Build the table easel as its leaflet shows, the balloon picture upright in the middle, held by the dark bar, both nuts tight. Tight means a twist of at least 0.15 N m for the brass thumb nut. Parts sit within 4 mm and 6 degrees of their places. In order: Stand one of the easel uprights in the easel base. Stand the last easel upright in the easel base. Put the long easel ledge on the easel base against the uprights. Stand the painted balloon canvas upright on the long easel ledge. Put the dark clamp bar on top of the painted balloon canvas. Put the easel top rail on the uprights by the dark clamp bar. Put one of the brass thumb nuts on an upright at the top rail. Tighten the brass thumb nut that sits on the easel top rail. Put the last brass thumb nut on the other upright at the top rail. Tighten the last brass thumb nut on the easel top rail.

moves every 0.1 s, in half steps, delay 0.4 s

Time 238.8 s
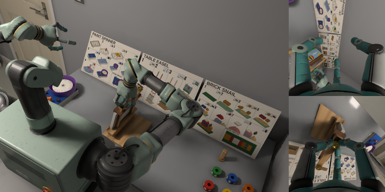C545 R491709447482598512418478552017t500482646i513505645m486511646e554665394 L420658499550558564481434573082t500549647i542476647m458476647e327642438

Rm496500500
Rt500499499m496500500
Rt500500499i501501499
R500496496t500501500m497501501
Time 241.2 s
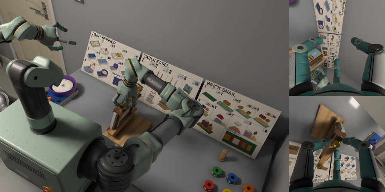C545 R492705447482598512418478553037t500473646i523513646m477513646e555662394 L420658499550558564481435573082t500549647i542476647m458476647e327643438

R629448485552474499500
R631452477549478491500
R630452471547480483500
R628452463543484477500
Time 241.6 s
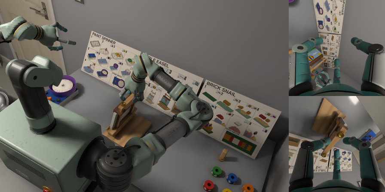C545 R503694447476594525414467540038t500473647i523513646m477513646e567660381 L420658499551558564481435573082t500549647i542476647m458476647e327643438

R625452458540488471500
R621452450538490467500
R619452446536492462500
R616450438531492458500
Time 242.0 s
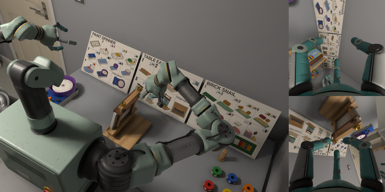C545 R523687445475586545409463520038t500473647i523513646m477513646e576661365 L421658499550558564482434573082t500549647i542476647m458476647e327643438

R612446434527494454500
R608442429523494450500
R601438427521494447500
R593436422518496443500
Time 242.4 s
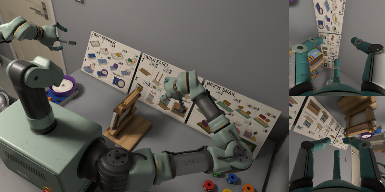C545 R546678437488576564402480505038t500473647i523513646m477513646e583658338 L420658499550558564481434573082t500549647i542476647m458476647e327643438

R587434422514496441500
R571440427511498447500
R556450442507498455500
R534468464
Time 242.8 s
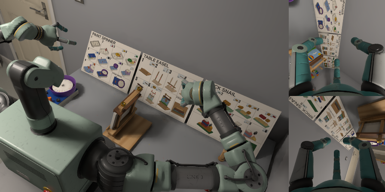C545 R565669426506567574400508501038t500473647i523513646m477513646e583654319 L421658499550558564481434573082t500549647i542476647m458476647e327643438

R517482483501500486500
hold
hold
hold
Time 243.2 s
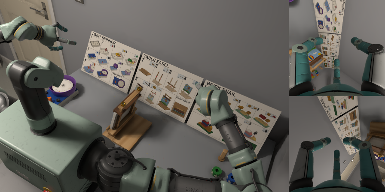C545 R577659415523558578407537501038t500473647i523513646m477513646e581651306 L421658499550558564481434573082t500549647i542476647m458476647e327643438

hold
R498498496
R498498496
R496498496
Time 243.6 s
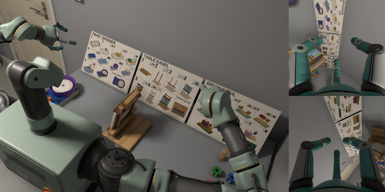C545 R579658414526557578408540501038t500473647i523513646m477513646e581651305 L421658499550558564481434573082t500549647i542476647m458476647e327643438

hold
hold
R498498498
hold
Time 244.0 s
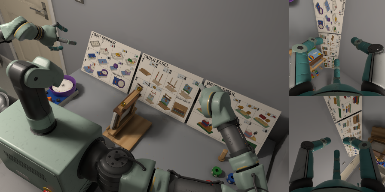C545 R579658414526557578408540501038t500473647i523513646m477513646e581651305 L421658499550558564481434573082t500549647i542476647m458476647e327643438

hold
hold
hold
hold
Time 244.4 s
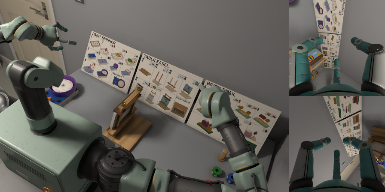C545 R578658414526557578408540501038t500473647i523513646m477513646e581651305 L421658499550558564481434573082t500549647i542476647m458476647e327643438

hold
hold
hold
hold
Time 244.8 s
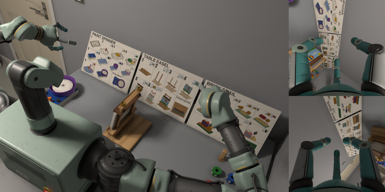C545 R578658414526557578408540501038t500473647i523513646m477513646e581651305 L421658499550558564481434573082t500549647i542476647m458476647e327643438

done
